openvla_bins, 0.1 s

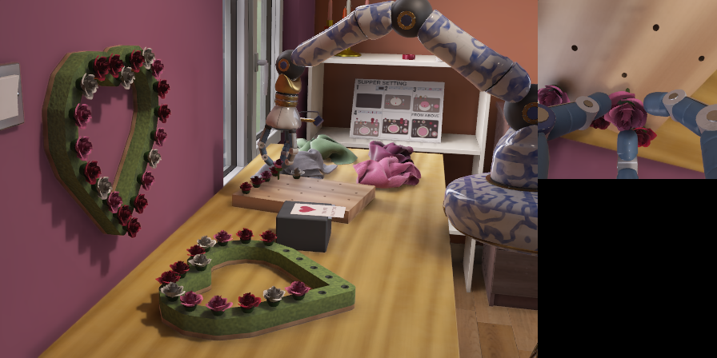R 27 -46 1733, -11 96 26, -38 20 -90, 31, tips 0 -24 146, 20 12 146, -20 11 146. Base. Camera 529, 1 -96 -27

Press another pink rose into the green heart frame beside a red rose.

128 126 111 128 128 128 29 128 128 128 128 128 128 128 128 128 128 128 128
